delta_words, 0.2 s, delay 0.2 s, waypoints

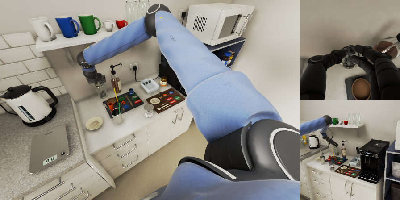R -429 566 811, -24 71 67, 94 0 34, 13, tips 0 -19 176, 15 20 178, -15 13 176. Base. Head -34 44. Camera 743, 0 69 72, 100 0 0

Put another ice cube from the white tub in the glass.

R right 1 tipnear 1 cw 1 open 6t500496500i500504500m500503500 B500500500 E505498
